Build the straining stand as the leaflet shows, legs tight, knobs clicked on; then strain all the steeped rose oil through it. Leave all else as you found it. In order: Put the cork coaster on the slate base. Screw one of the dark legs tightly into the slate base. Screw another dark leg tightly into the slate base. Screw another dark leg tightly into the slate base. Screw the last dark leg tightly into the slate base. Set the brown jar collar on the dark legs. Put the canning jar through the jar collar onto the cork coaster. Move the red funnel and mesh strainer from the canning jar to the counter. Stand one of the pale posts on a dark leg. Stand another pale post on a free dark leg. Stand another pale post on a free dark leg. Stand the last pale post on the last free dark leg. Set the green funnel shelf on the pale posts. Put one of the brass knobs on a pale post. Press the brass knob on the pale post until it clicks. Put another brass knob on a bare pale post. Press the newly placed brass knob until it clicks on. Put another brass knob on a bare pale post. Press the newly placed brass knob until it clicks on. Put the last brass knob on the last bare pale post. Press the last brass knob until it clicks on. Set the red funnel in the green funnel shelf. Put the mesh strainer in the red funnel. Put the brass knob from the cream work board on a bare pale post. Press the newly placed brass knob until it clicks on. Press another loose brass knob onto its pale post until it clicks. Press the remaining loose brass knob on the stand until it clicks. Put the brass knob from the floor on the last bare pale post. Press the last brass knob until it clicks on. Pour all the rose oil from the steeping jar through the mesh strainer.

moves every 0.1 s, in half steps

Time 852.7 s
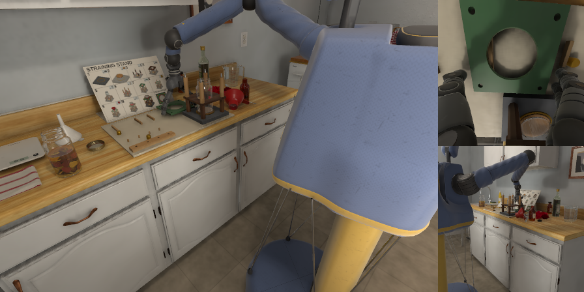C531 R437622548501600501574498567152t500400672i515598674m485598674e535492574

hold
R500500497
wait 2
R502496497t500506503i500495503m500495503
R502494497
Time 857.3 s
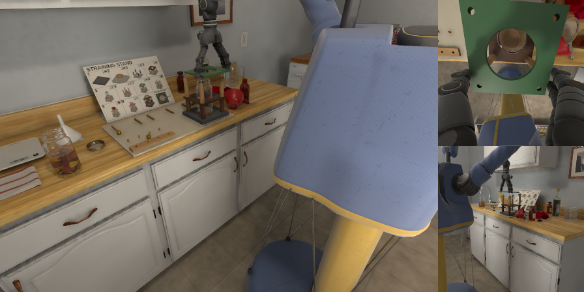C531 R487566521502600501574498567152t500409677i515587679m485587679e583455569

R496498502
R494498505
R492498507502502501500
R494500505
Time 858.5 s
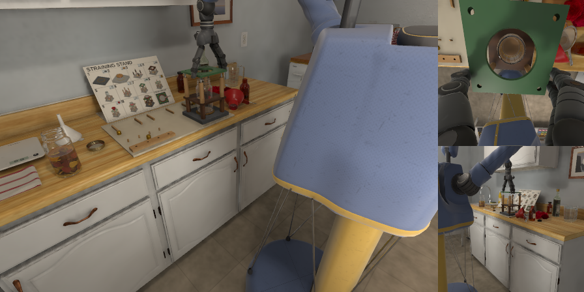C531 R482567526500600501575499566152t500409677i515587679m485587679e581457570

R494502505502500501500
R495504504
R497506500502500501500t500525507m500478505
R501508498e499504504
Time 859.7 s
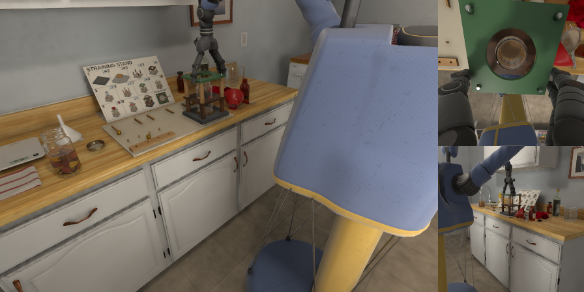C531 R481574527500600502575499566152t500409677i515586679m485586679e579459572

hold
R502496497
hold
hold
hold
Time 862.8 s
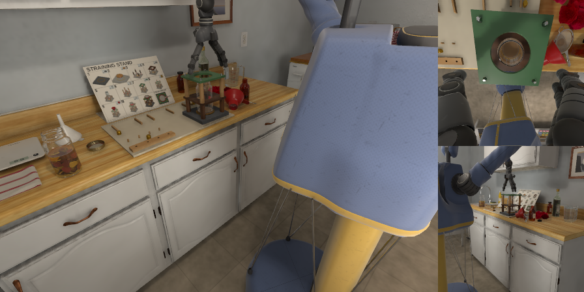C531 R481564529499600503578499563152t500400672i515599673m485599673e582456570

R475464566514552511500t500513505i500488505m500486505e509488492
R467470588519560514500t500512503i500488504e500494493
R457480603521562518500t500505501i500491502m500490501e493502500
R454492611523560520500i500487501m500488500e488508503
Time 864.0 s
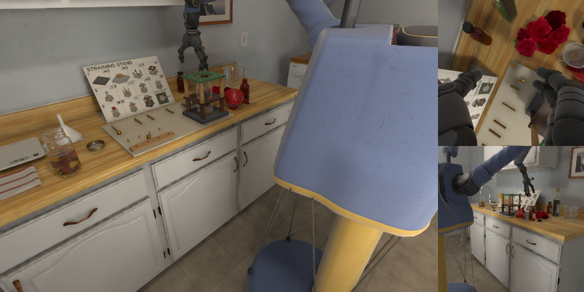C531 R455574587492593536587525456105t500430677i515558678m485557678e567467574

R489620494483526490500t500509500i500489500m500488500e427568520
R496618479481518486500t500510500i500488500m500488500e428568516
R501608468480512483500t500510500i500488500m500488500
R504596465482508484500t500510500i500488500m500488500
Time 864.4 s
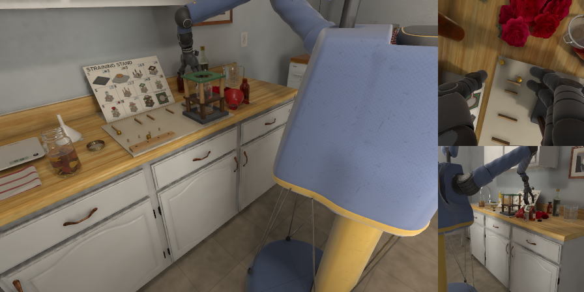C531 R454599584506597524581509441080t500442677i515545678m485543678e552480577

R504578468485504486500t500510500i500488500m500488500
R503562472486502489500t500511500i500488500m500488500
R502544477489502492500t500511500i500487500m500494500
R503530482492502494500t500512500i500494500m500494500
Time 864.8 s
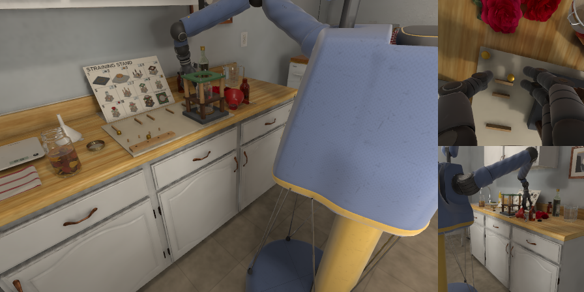C531 R455614578515598514579496439054t500454677i515531678m485530678e544489578

R503514490t500512500i500494500m500496500
Rt500513500
Rt500505500i500498500m500499500
Rt500506498i500494498m500494498
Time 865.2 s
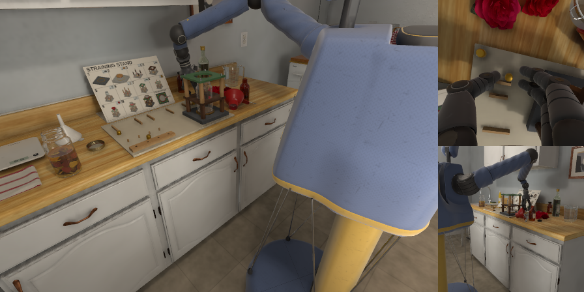C531 R455616577517598512579494439036t500468677i515526678m485526678e543491579

Rt500505500i500500499m500499500
Rt500508498i500496499m500495499
Rt500513497i500492498m500492498
Rt500501500i500500501m500501500
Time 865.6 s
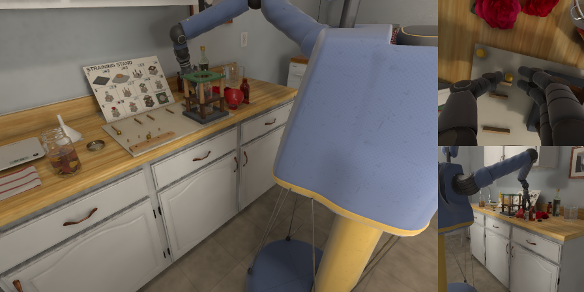C531 R455616577517598512579494439024t500475675i515522677m485521677e543491579

Ri500504501m500504501
hold
hold
R500498497
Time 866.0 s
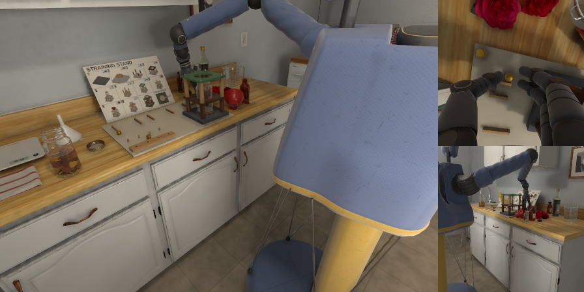C531 R455616577517598512579494439029t500474676i515525678m485525678e543491579

R500502497
R500506497e490506497
R500510497
R500508497
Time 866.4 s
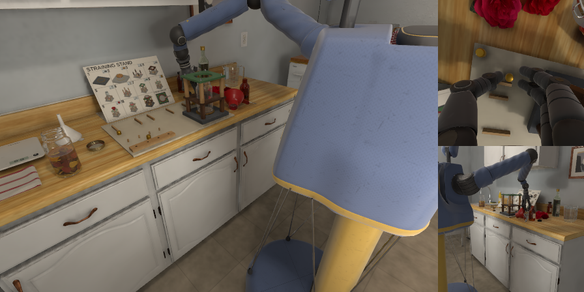C531 R455618577517598512579494439029t500473676i515525678m485525678e542491578

R502510497
R501508498
R501508498
R500508497
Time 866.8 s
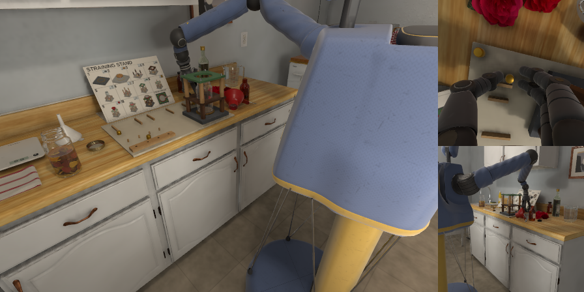C531 R455620578517598512579494439029t500473676i515525678m485525678e542493579

R501508496
R501508496
R501508498
R501508498
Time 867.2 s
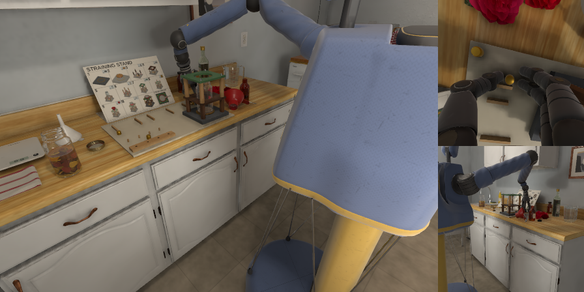C531 R455622577517598512579494439029t500474676i515525678m485525678e541494579

R501496498
hold
R500498497
R501498496
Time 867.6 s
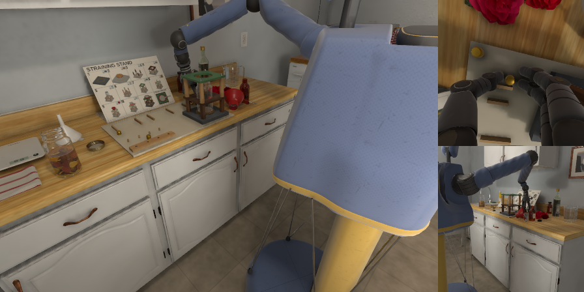C531 R455622578517598512579494439029t500474676i515525678m485525678e542494579

hold
hold
Rt500501500i500499500m500498500
Rt500504500i500495500m500495500
hold
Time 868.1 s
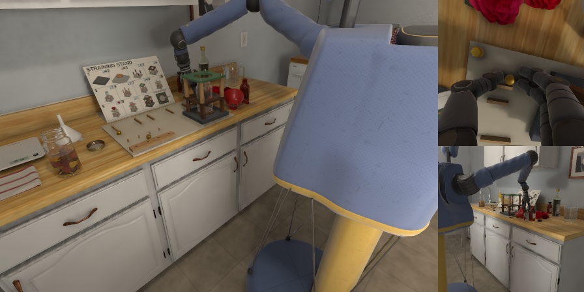C531 R455622577517598512579494439026t500475676i515523678m485523678e542494579

Rt500504500i500495500m500495500
Rt500504500i500495500m500495500
Rt500504500i500495500m500495500
Rt500504500i500495500m500494500
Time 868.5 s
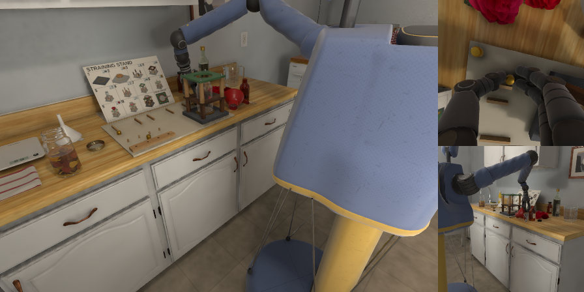C531 R455622577517598512579494439017t500480676i515518678m485520679e542494579

Rt500504500i500495500
Rt500504500i500495500m500494499
Rt500499500i500495500m500498499
Ri500495500
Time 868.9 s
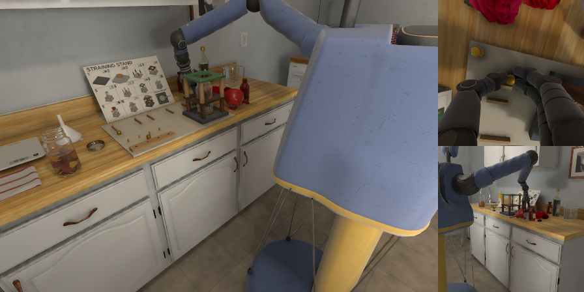C531 R455622577517598512579494439012t500481677i515512678m485518679e542494579

Ri500495500
Rt500501500i500498500
Rt500504499i500499499m500496499
Rt500507498i500498498m500494498
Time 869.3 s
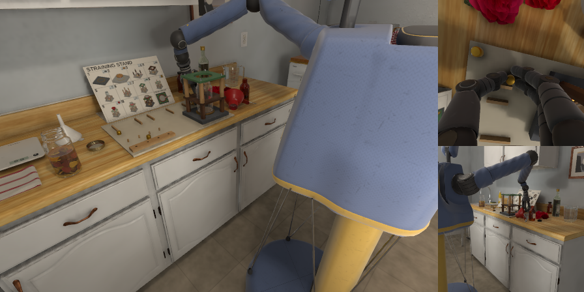C531 R455622577517598512579494439010t500482676i515509678m485519678e542494579

Rt500508497i500496498m500492497
hold
Rt500505498m500491497
hold
hold
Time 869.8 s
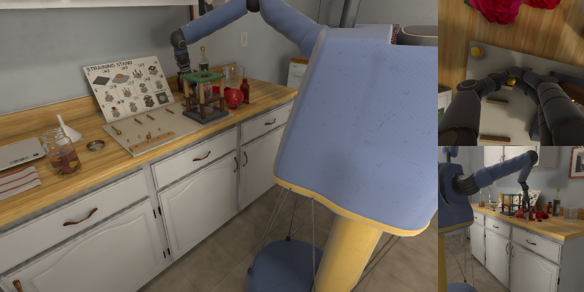C531 R455622577517598512579494439005t500484675i515505676m485518678e542494579

R504482495
R510470490
R519478484t500504499i500501500m500492498
R524498481t500501500i500503501m500494498
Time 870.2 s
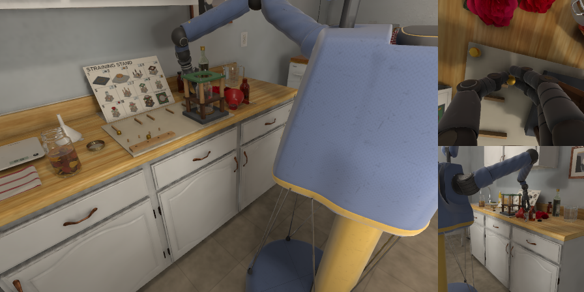C531 R458619576516598512579494439006t500483676i515505676m485518678e544492580

R516512485
R506516492
R500512497m500495498
R501502498m500496499
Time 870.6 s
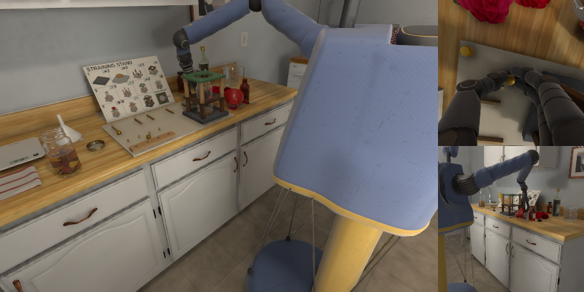C531 R459622574517598512579494439008t500482676i515508677m485518678e544494581

hold
hold
Rt500502499m500497499
Rt500501500m500499500
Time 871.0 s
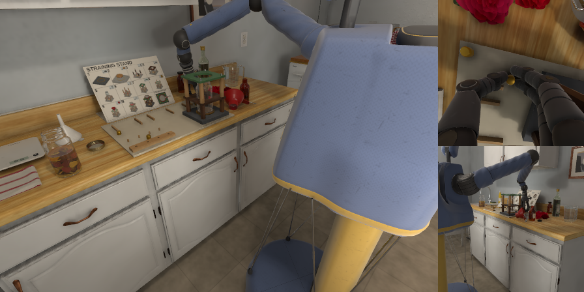C531 R459622575517598512579494439008t500482676i515508677m485518678e545493581

Rt500499500i500501500m500501500
Rt500498500i500502500m500502500
Rt500496500i500504500m500504500
Rt500495500i500505500m500504500
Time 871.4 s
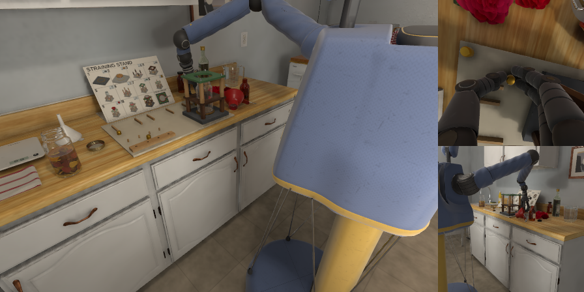C531 R459622575517598512579494439013t500479677i515510677m485521679e545493581

Rt500493500i500515501m500507500
Ri500514501m500504500
hold
hold
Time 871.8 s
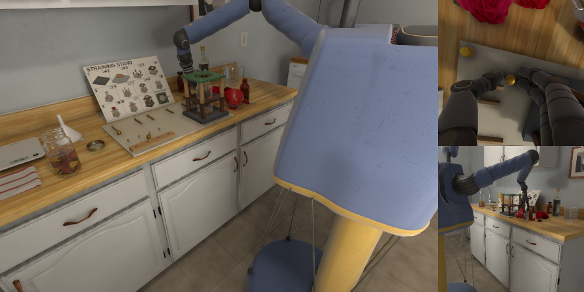C531 R459622575517598512579494439028t500473677i515524678m485525679e545493581

Ri500502500
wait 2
R500486497
R500476497
R501470496
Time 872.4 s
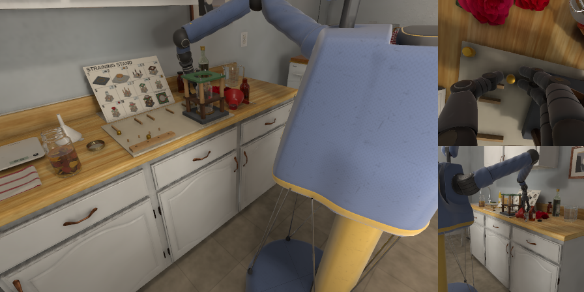C531 R459620575517598512579494439029t500473677i515525678m485525679e545492581

R501472496
R500482497
hold
R501498498
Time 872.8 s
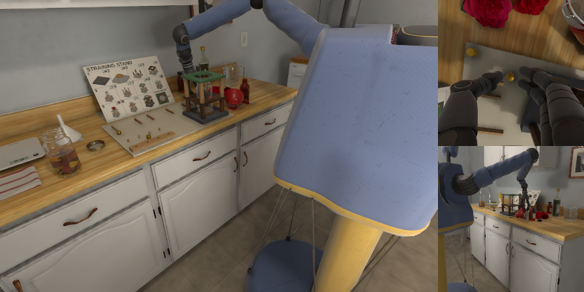C531 R459617574517598512579494439029t500473677i515525678m485525679e546491580

hold
R501496498500502500500
R496496499495508506500
R492496501489516514500e534516528
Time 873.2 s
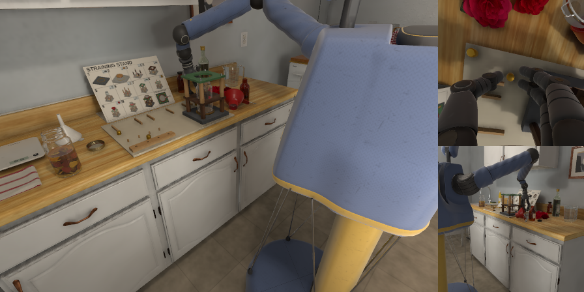C531 R459616575516598510578494437029t500473677i515525678m485525679e547491581

R494496498487520518500
R496494492487520518500
R500496490489516514500
R502496494493512510500
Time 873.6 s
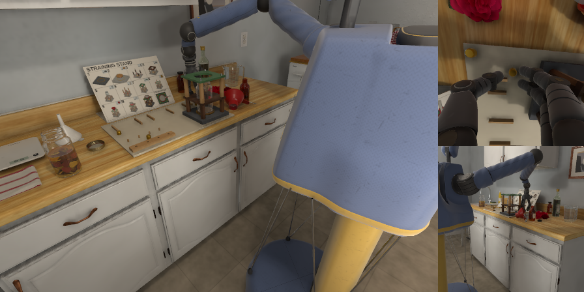C531 R457616574505600500569497428029t500473677i515525678m485525679e557495588

R502496497496506505500
hold
hold
hold
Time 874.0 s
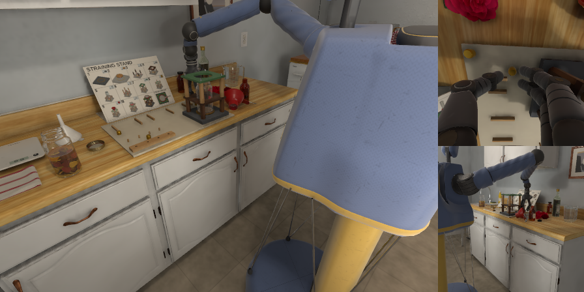C531 R457616574503600498567497426029t500473677i515525678m485525679e559496590

hold
hold
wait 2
R501502496
R502506497
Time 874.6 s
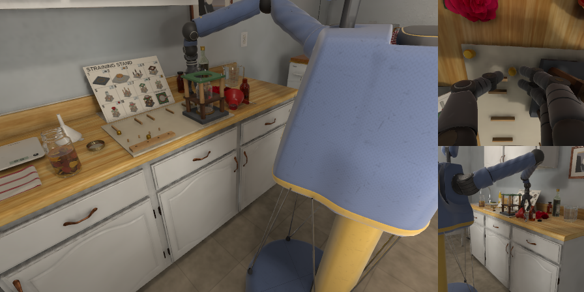C531 R458616574503600498567497426029t500473677i515525678m485525679e559496590

R502510497
R502508497
R504508495
R502508497
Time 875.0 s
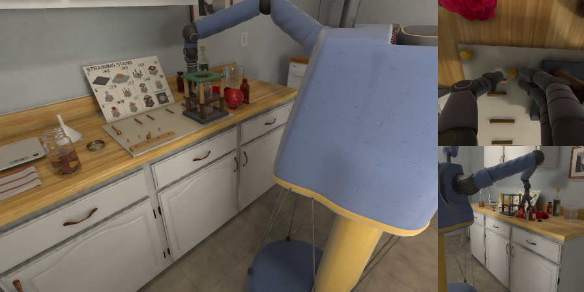C531 R458619574503600498567497426029t500473677i515525678m485525679e559497591

R501510496
R500510497
R501510496
R501508498
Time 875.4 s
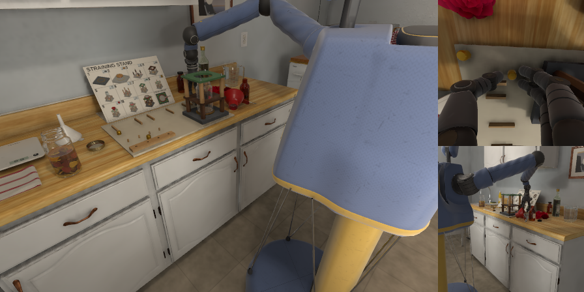C531 R458622574503600498567497426029t500473677i515525678m485525679e559499591

R501508498
R501508498
R500496497
R501496496
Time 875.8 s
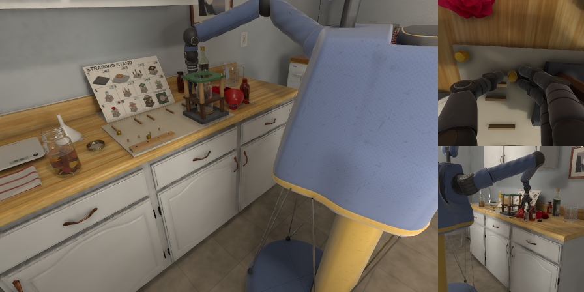C531 R458623574503600499567497426029t500473676i515525678m485525679e559500591

hold
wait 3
Rm500498499
Rt500505500i500496500m500494499
hold
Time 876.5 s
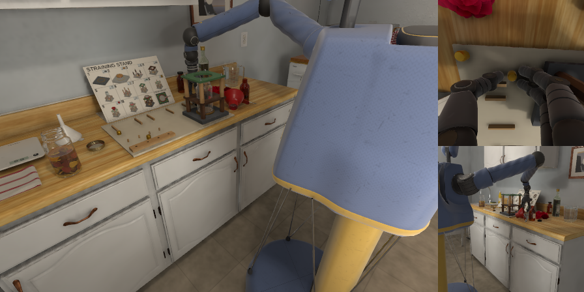C531 R458623574503600498567497426026t500475677i515524678m485522678e559500591

Rt500505500m500495500
Rt500505500i500496500m500496500
Rt500505500i500496500m500496500
Rt500505500i500496500m500496500
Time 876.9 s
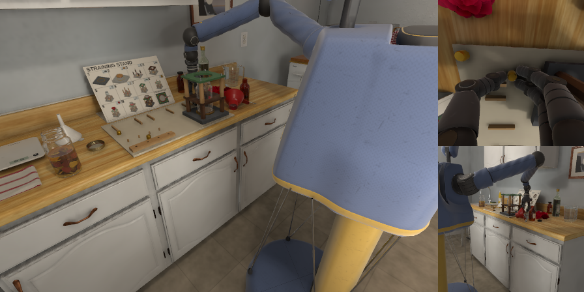C531 R458623574503600498567497426015t500481677i515519678m485517678e559500591

Rt500505500i500496500m500496500
Rt500505500i500496500m500496500
Rt500500499i500496500m500499500
Rt500499499i500496500m500501500
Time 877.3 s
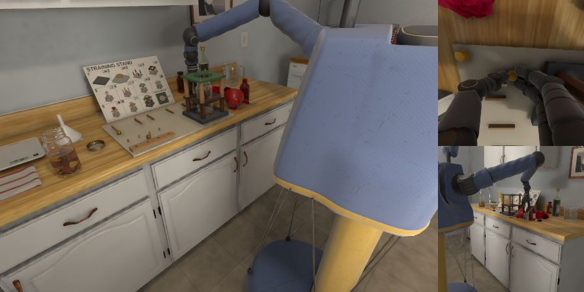C531 R458623574503600498567497426010t500482677i515515678m485515678e559500591

Rt500505498i500498499m500497499
Rt500511496i500496498m500493497
Rt500513496i500496498m500492497
Rt500510497i500494498
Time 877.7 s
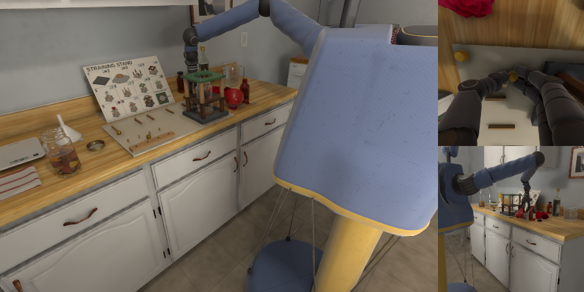C531 R458623574503600498567497426007t500485676i515515678m485515678e559500591

Rm500492497
hold
Rm500491497
Rt500509496i500494497
Rt500510496
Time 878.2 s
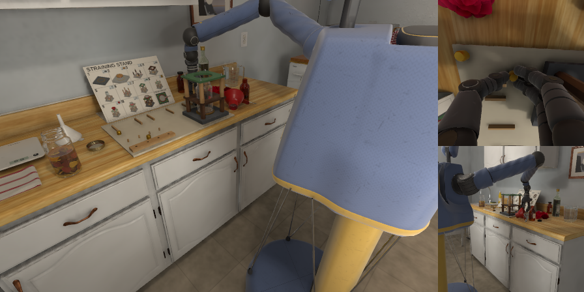C531 R458623574503600498567497426007t500485676i515514678m485515678e559500591

R501484498i500493497
R498466499502500501500m500490497
R495442504505500506500m500490496
R490424507508500509500
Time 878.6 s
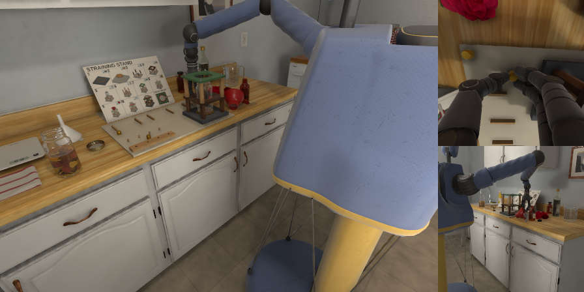C531 R457617574501600500567499426007t500485676i515514677m485515678e561497591

R484404511512500511500t500511496m500489496e519452484
R482388511514500511500
R485378506516500512500t500511495i500492497
R488374499516500515500e531444478
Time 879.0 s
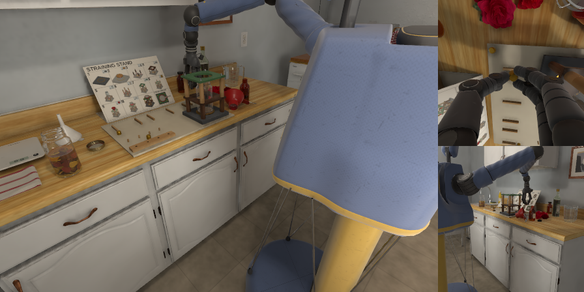C531 R454595577493599509567512426006t500486676i515514677m485515678e566485587

R496376489515500514500t500512495m500488495e535442476
R505378474514500511500e535442474
R518390453513500510500e535446476
R532406431510500507500e537452478
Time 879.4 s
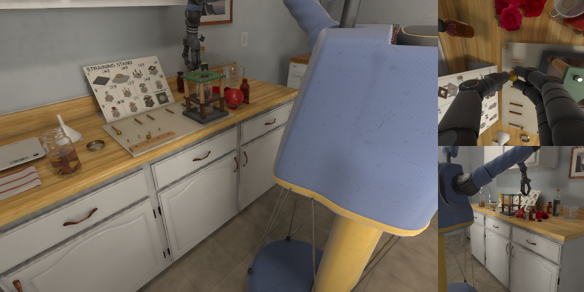C531 R454571573483597519565525428006t500486676i515514677m485515678e574472582

R545430414506500505500e534462481
R554456398502500501500e526470485
R555476391497500498500e522452467
R553488387493500492500e520426440
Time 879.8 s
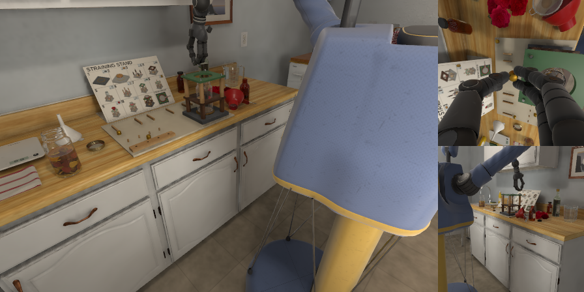C531 R465560554481596521564529429006t500486676i515514677m485515678e581463576

R546494382490500490500e508436443
R539496379485500486500e489466464
R525504386482500484500e470492483
R510510397479500482500e454504488
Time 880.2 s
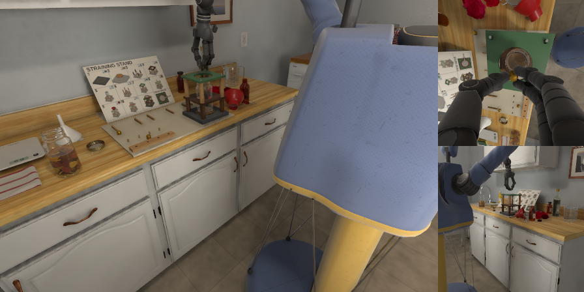C531 R473560530489598514566518427006t500486676i515514677m485515678e580453566

R497510410479500482500e447510490
R489510424480500483500e446514495
R487508440484500485500e454516498
R488508456486500489500e462516501
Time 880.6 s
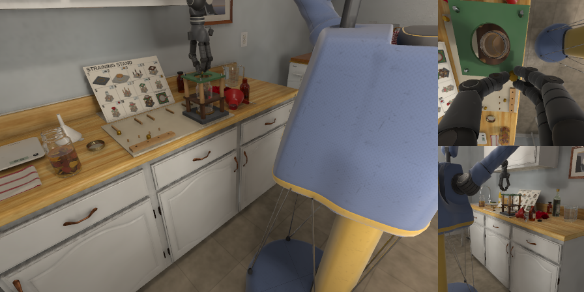C531 R472562514500600502567501426006t500486676i515514677m485515678e570454564

R492504474490500493500
hold
R499498494
hold
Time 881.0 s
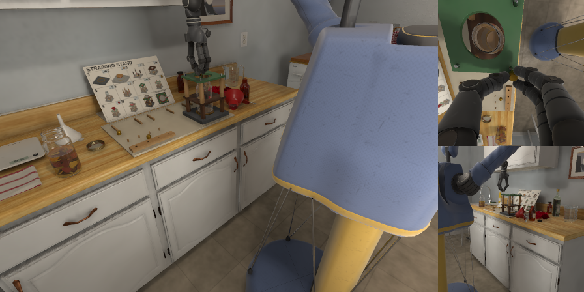C531 R471563511504600498567496426006t500486676i515514677m485515678e567455563

hold
hold
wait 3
R501500498
R504504501
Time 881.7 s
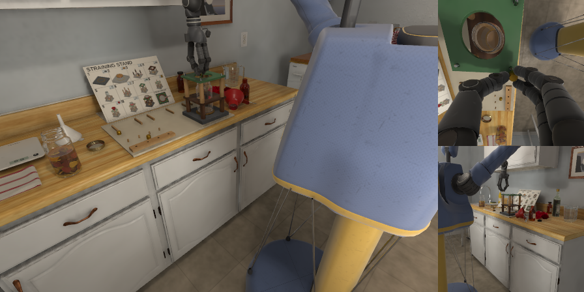C531 R471564511504600497567496426006t500486676i515514677m485515678e566455563

R505506504
R503506502
R503506502
R502508501
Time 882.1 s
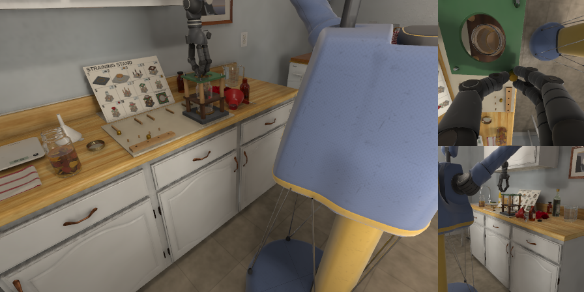C531 R472566513504600497567496426006t500486676i515514677m485515678e567456565

R503508500
R501508498
R501508498
R500510497
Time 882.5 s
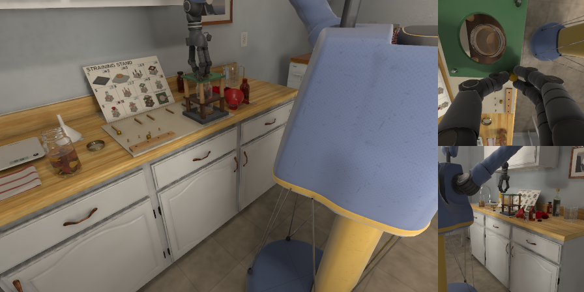C531 R472568513504600497567496426006t500486676i515514677m485515678e566457566

R501510496
R501510496t500511495m500487494
R502510497
R502506497
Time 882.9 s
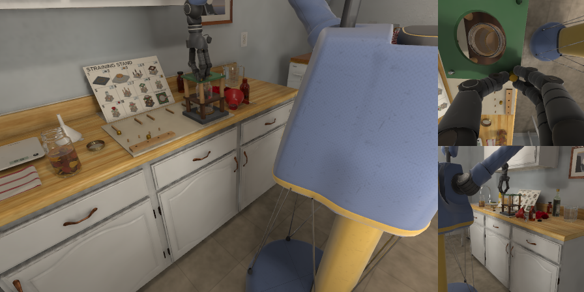C531 R472570513503600497567496426006t500486676i515514677m485514677e565459567

R501496496
hold
hold
hold
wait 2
